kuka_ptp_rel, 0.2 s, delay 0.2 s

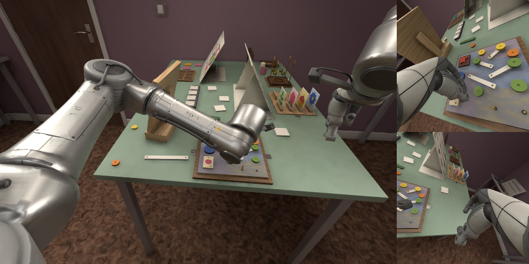R joints 126 57 -109 105 -93 64 -96, 604 -119 243, 0 0 -100, 98 -18 0, 24, tips 15 23 122, 17 79 124, 6 47 80, -11 43 71. L joints 85 47 -90 120 61 -101 140, 616 137 62, 0 0 -100, -68 -74 0, 0, tips 19 -44 122, 20 -56 123, 7 -47 69, -11 -45 62. Torso joints 614. Base. Head 23 37. Camera 136 32 526, 73 31 -61, 39 -92 0

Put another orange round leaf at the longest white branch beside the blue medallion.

R: PTP_REL {A1 0.10, A2 0.09, A3 0.03, A4 0.05, A5 0.07, A6 0.06, A7 -0.04}
R: GRIP(24.2)
L: PTP_REL {A1 -1.36, A2 7.47, A3 -1.02, A4 5.09, A5 -2.31, A6 1.94, A7 -1.60}
L: GRIP(22.2)
L: SET_index({index_x -0.5, index_y -1.8, index_z -0.2})
L: SET_middle({middle_x -1.0, middle_y -2.3, middle_z 2.9})
L: SET_ring({ring_x 0.0, ring_y 0.0, ring_z 3.8})
